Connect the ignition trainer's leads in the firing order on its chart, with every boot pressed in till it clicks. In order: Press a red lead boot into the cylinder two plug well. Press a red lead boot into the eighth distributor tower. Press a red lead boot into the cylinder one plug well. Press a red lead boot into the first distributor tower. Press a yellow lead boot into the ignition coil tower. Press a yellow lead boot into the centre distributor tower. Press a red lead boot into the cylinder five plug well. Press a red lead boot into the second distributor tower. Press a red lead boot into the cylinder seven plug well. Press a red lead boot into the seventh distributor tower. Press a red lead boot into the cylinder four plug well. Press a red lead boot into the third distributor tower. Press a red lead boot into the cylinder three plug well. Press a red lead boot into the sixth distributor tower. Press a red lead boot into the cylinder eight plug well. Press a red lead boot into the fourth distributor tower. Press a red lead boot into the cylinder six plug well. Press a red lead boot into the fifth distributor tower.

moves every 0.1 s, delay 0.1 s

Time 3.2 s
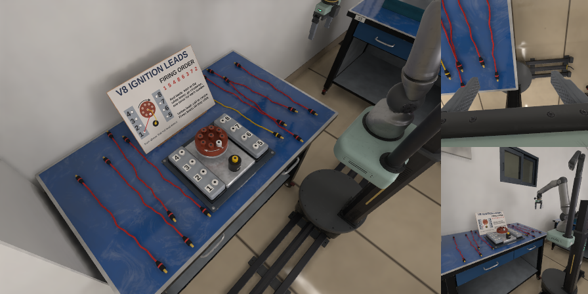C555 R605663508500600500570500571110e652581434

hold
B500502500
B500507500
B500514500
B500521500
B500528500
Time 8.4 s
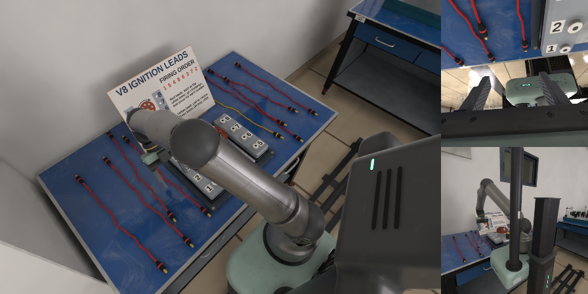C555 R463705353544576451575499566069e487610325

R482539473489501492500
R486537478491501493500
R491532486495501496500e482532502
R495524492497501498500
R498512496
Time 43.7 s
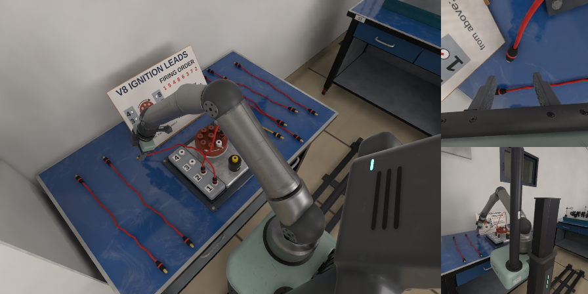C555 R418727397458591499545520413055e503616363

hold
hold
R497511500500499499478
R495521501
R496527503
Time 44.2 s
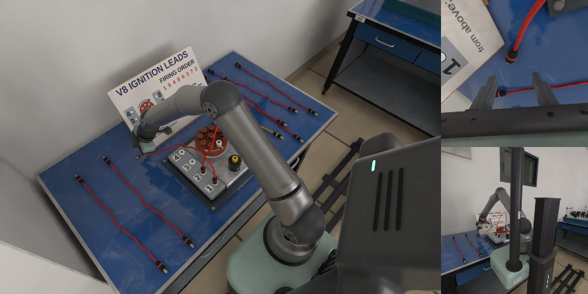C555 R417730397459591499546519413038e502617363

R501524505
R502519505
R502513504
R502506502
hold
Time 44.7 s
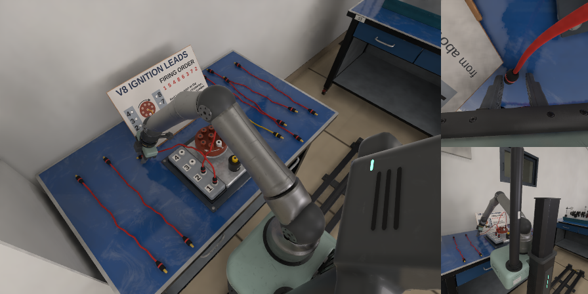C555 R417740399459591499546519413033e499625368

hold
R500500500500499500466
hold
hold
hold
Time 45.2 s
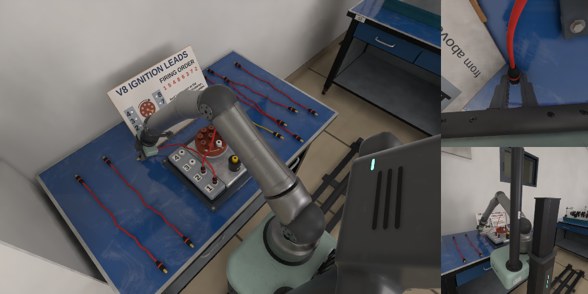C555 R417740400458591499546520414015e500625368

hold
hold
hold
R502489496500501498500
R505474494500502496500
R512460497501504493500
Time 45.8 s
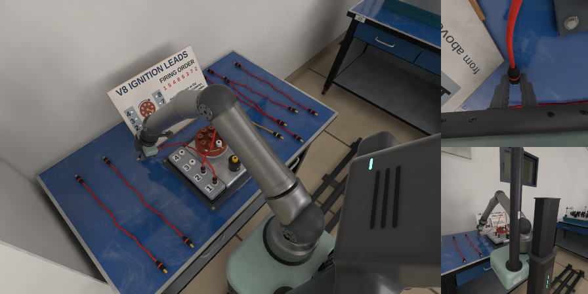C555 R418736399460591499546520413015e500623367

R522457500502506489500
R530457501503508486500
R536459503503508484500e505473468
R539463504503508483500e506478474
R541466505503509482500
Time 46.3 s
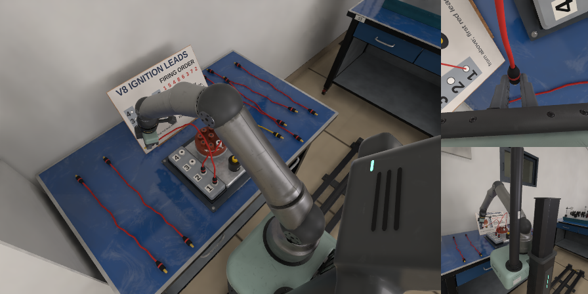C555 R432714399482598507539514409015e501607350

R542469504503508482500
R543471505503508482500
R545474504502508482500
R546478503502507481500
R547483504502507481500
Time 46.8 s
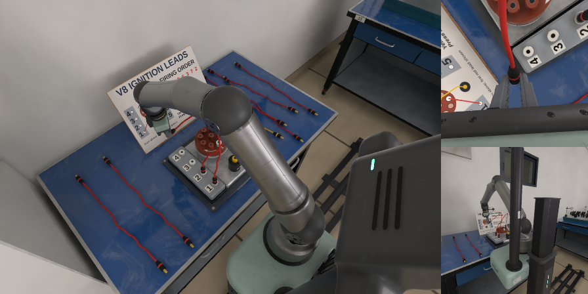C555 R456698401515598512528508404015e505599339

R548487504502507481500
R548491504502507481500
R546495505501507481500
R541497505501507481500
R536498503501507482500
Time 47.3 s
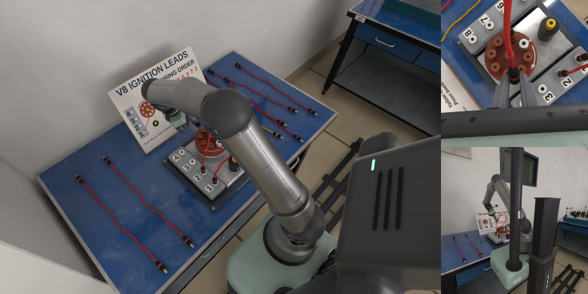C555 R481692404549587511517503401015e504598336

R528497500501508482500
R521497498500507482500
R517499496500506482500
R517504495500506482500
R516519496500505486500
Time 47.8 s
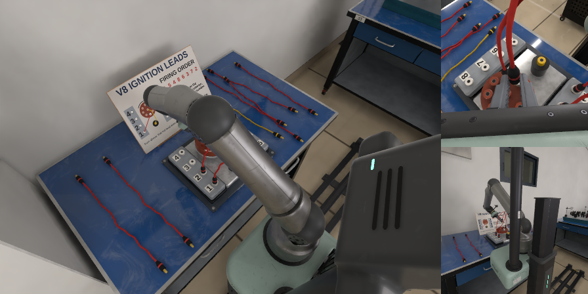C555 R494691403575566504505500400015e497605338

R514533498500503492500e485520511
R509533499500501496500
R504526500500500499500
R501514500
hold
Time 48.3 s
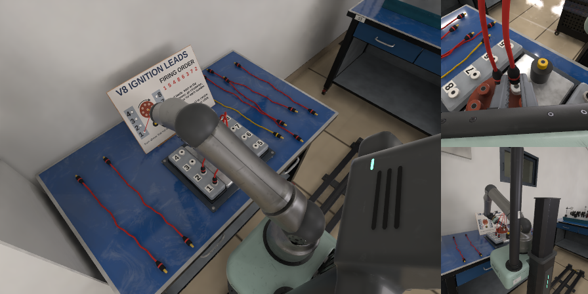C555 R499706402583556500501500400015e489615342

hold
R499500500
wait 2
R500502499
R500505498500500499500
R499508499
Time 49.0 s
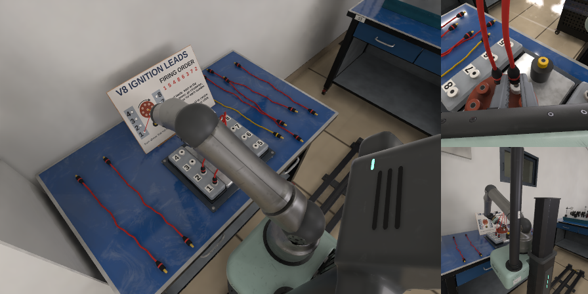C555 R499706402582557500501500400015e489615343

R499509500
R500509500
R500510500
R500511500
R500512500
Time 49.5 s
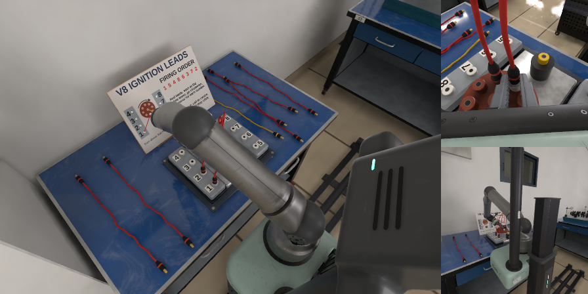C555 R499710401583555501501500400015e486618343

R500510500500500501500
hold
R500503500
R500499500
R500498500
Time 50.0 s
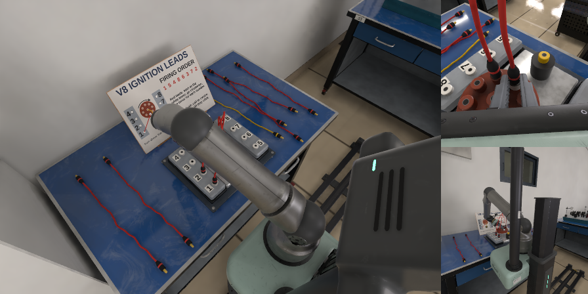C555 R499711401584555500500500400015e486619344

hold
hold
R499498500500500499514
R499498500500500499509
hold
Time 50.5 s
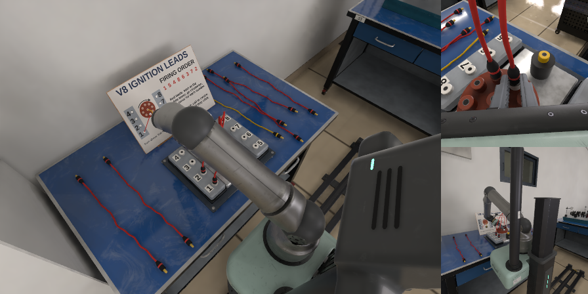C555 R499711401583556500501500400017e486618343

R500500500500500500500
R495497500
R484489500
R476480500500498501500
R473472500500495503500
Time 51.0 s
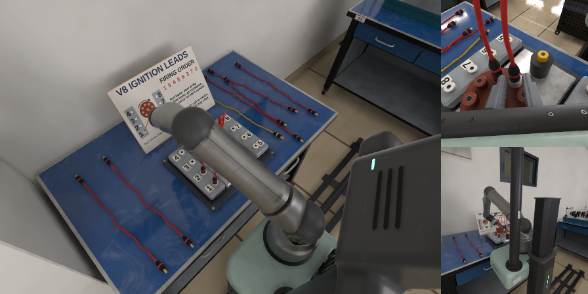C555 R496709402583556501501500400024e486618343

R478466501499492506500
R486464502498489509500
R491464503498487510500
R491463504498486510500
R488463504498486510503
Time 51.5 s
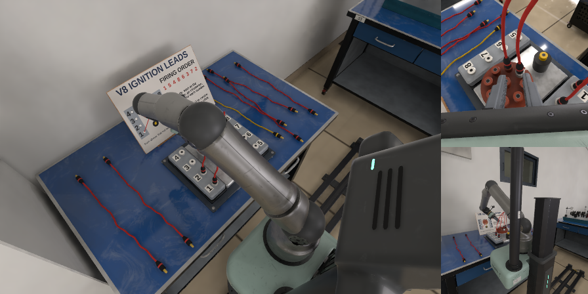C555 R486691402574566513518499402024e494606336

R486462505497487510500
R485466504497488510503
R488472502497488509500
R492479499497490507500
R495487498498493506500
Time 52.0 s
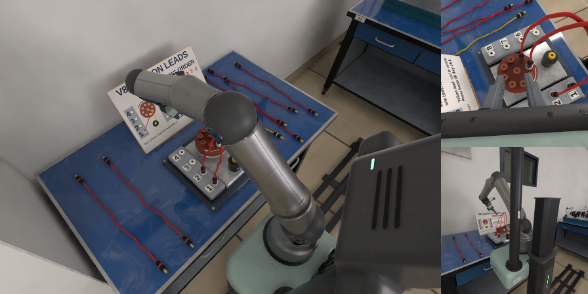C555 R478672404555579525542500409030e507594331

R498493499499496504500
hold
hold
hold
hold
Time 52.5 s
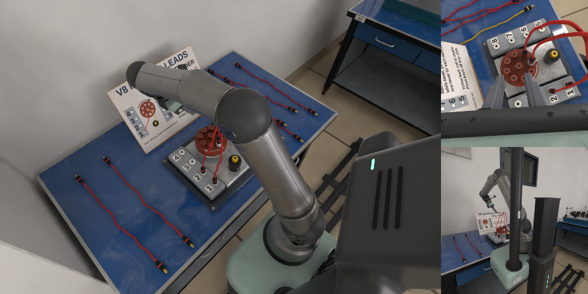C555 R477668404549583527548501412030e512591329

B500497500
R499500500 B500491500
B500481500
B500471499
B501462499
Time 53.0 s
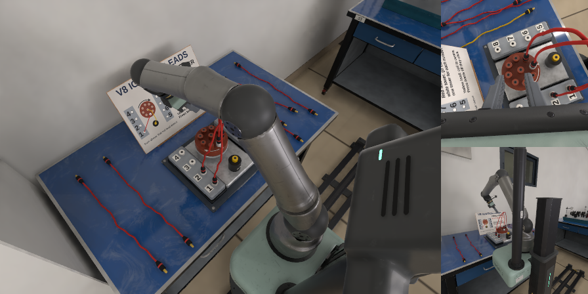C555 R481668408549583527548501412030e515592332

B501455499
B500448499
B500442499
B501437499
B501434499
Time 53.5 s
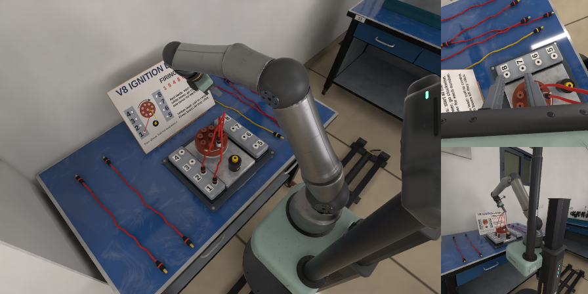C555 R501668428549583527547501412030e533592351

B501432499
R501500500500499500500 B501432499
B501434499
B501437499
B501441499
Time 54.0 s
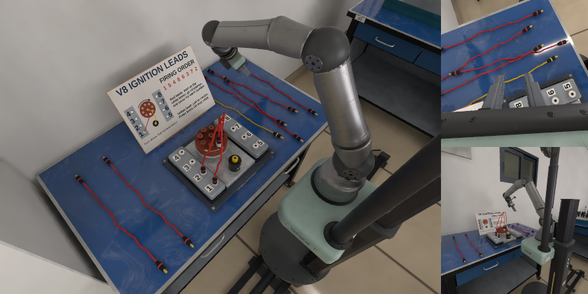C555 R528668455549583527548501412030e559591377

B501446499
B501453499
B501461499
R499500499 B500469499
B500478500
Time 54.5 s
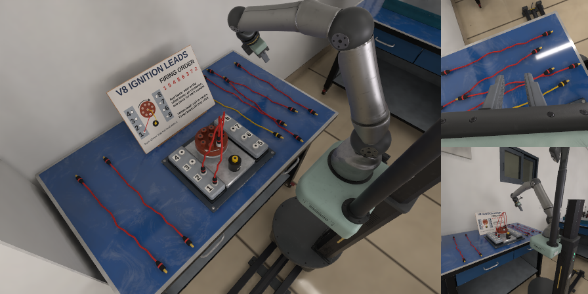C555 R546668474549583527547501412030e579591397

B501488500
hold
hold
hold
hold
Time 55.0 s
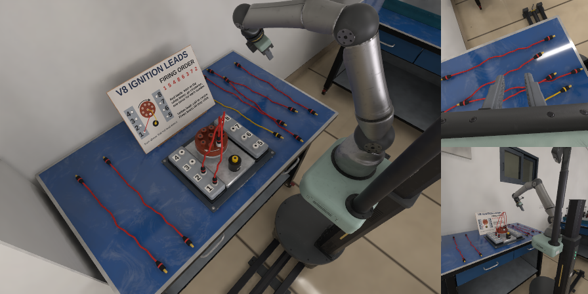C555 R549668476549583527547501412030e583591402

hold
hold
R501502497498496502500
R502504494496492505500
R503505492495489507500
R503507491493487508500
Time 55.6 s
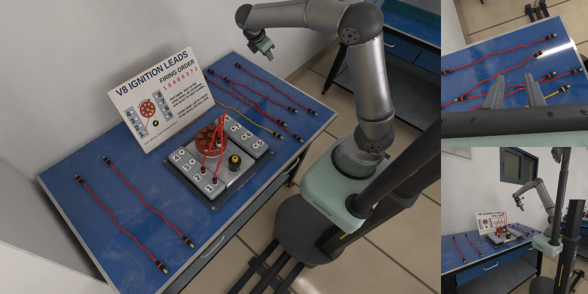C555 R550669475544585527553500415030e586590401

R504508490492486508500
R504508490491485507500
R504508490491486507500
R503509489491486507500
R504508489490486506500
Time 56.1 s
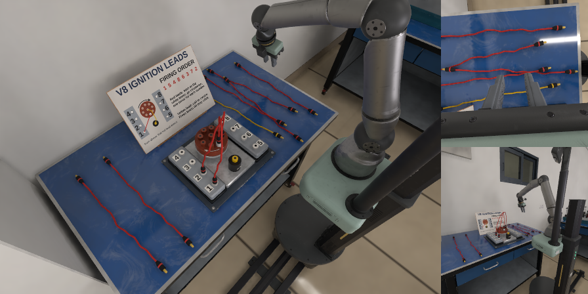C555 R552673470525594523573497432030e598584398

R504509490490486506500
R504510490490486506500
R504510489489486505500
R504510489489486504500
R504511489489486504500
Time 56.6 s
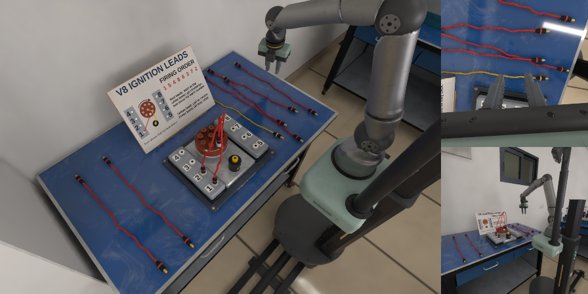C555 R554678464510599509589495455030e604583398

R504511489489486504500
R504512489488486503500
R504513489488486502500
R504513489488486502500
R504513489488486502500
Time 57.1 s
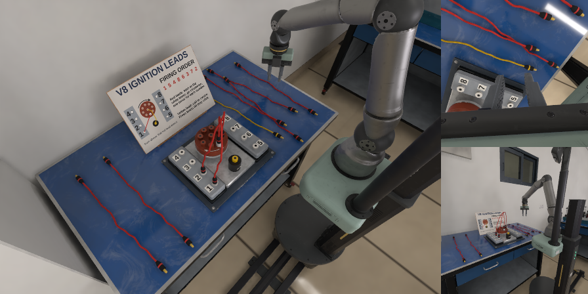C555 R556685458504599489598494482030e604583402

R504513489488486501503
R505515489488486500500
R504515488489486500504
R504516488489486499500
R504516488488486498505
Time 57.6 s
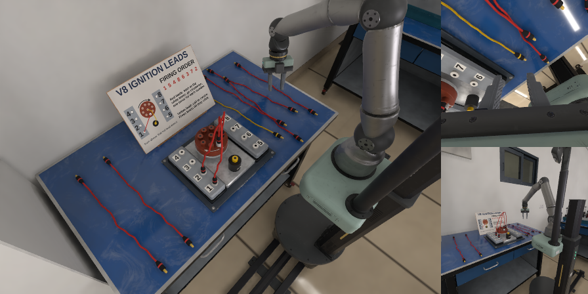C555 R558692452508595469599495510037e599587410

R503516489488486498500
R504516489489486498504
R504517489489486497500
R503518488489486496505
R503518488489486496500
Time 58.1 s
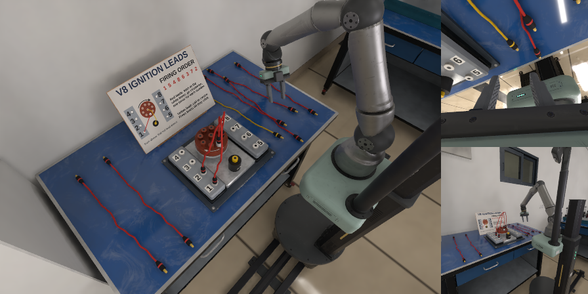C555 R561701445522585453593496537046e592594419

R503518488489486495505
R503519489490486495500
R503520489491486494500
R504521489491485494500
R503523488491485494500
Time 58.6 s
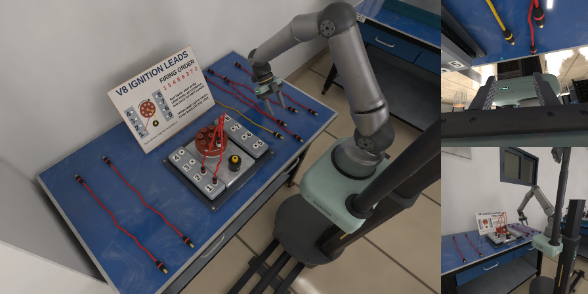C555 R562712439544572446579498561056e581604427

R503524489492487493500
R502525490493488493500
R502524493495491495500
R502520496497495497500
R501512498
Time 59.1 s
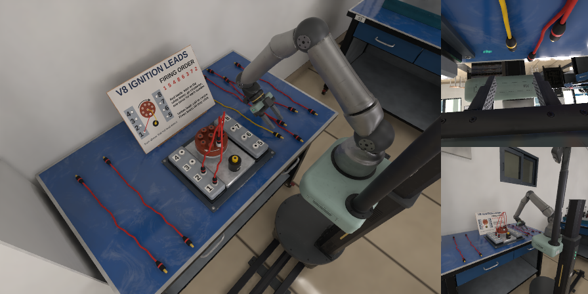C555 R564725433564558449562500578056e569617431

R500504499500499500500
hold
hold
R505508496500500500470
R509517493
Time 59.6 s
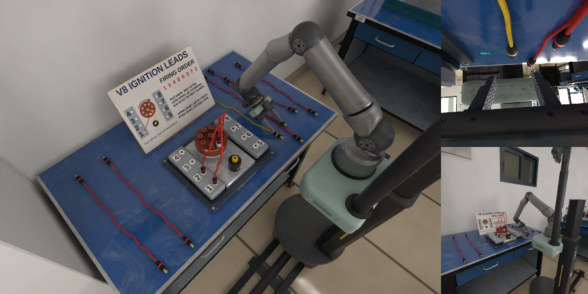C555 R564728433566557450561500580056e567620432

R509523493500500501500
R506524495
R503519497
R501513499501499500500
R500507500
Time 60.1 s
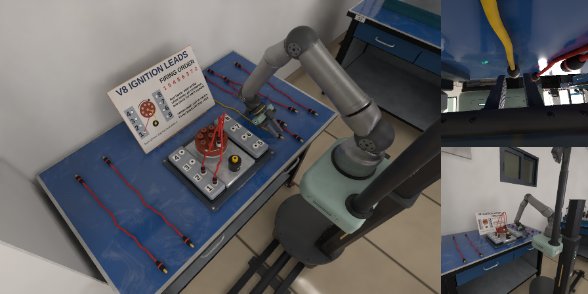C555 R568739430565557450561501580026e564625434

R500502500500500500500
hold
R500500500500500500474
hold
hold
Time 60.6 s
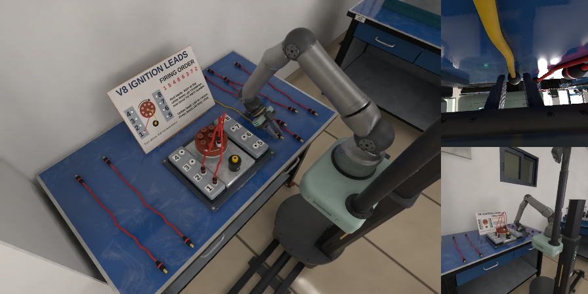C555 R568740430566557451560500580026e563626434

hold
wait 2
R505486499501501501500
R510472498502503503500
R520465495505506506500
R528464492507508507500
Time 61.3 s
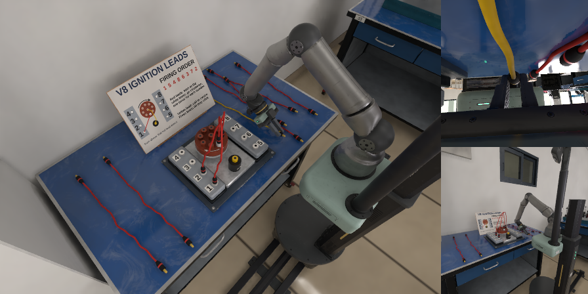C555 R570734429563560451562500579015e567620432

R534464488509509508500
R535466486510510508500
R533465483511509508500
R529464479512507507500
R520463474512505507500
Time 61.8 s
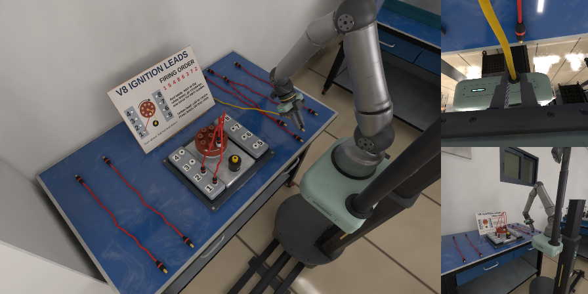C555 R587715423545577454574497567015e592592416

R508464470512504507500
R489473469514502507500
R471485472516501507500
R459497477516501508500
R454506482516502510500
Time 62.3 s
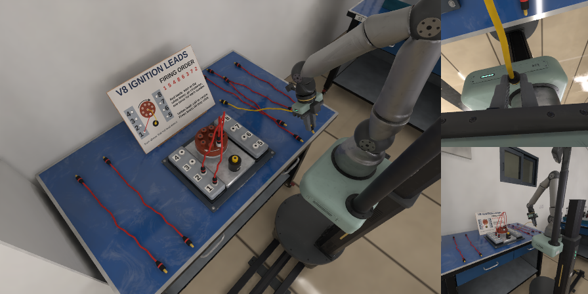C555 R587700407531592475579491561015e618579387

R450512486516501511500
R449513488516500511500
R449512489515499511500
R449509488515497512500
R451506488515496513500
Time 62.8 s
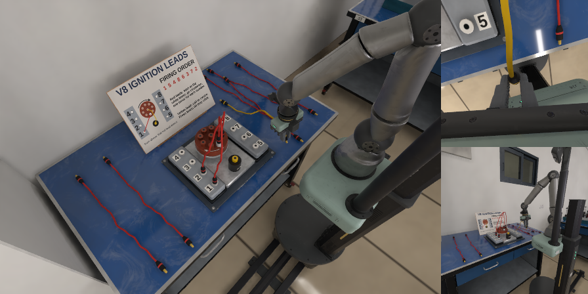C555 R561705399513599504581487557015e613579385

R453502488514495514500
R455499487513494514500
R456497487512494514500
R458497487511493514500
R459497487511492515500
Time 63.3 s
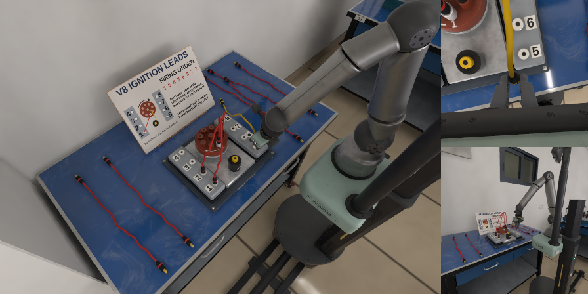C555 R536705392487595529578492561015e603581383

R462500487510493515500
R466504488508494513500
R476511492506495509500
R486516495504496506500
R494511498
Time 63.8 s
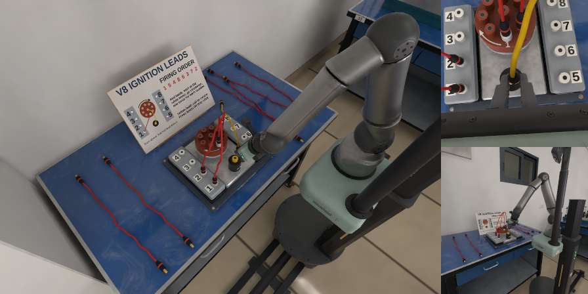C555 R518707386462583540572499570015e592585378

R498504500
hold
hold
hold
hold
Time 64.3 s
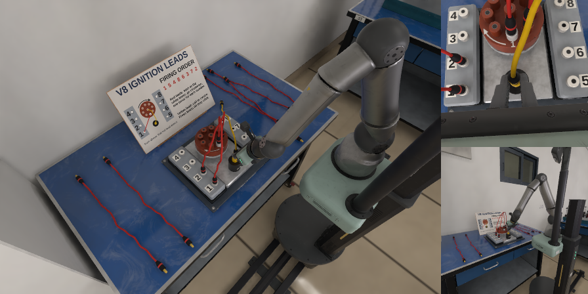C555 R516710385459582541570500571015e588586377

hold
R500503501501500501500
R500506501
R500508500
R500509500
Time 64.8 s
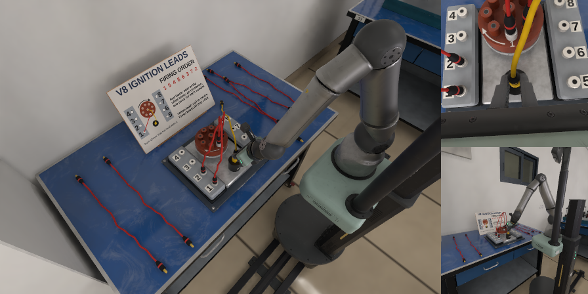C555 R516712386459581541570500571015e587587377

R500510500
R500510500
R500511500500500500500
R500512500
hold
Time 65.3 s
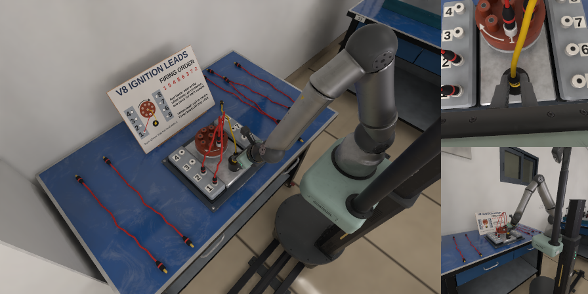C555 R516716386458580542571500571015e583589376

hold
R500503500
R500499500
R500498500
hold
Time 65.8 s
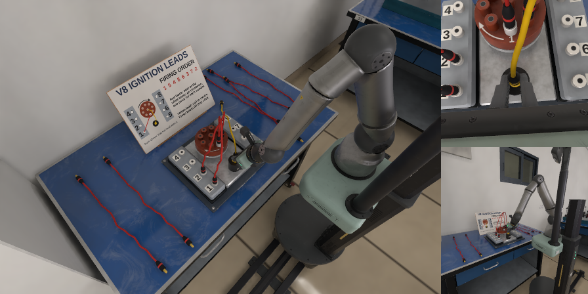C555 R516716386458581541570500571015e583589376

hold
hold
hold
hold
R500498500500500500514
R500498500500500500509
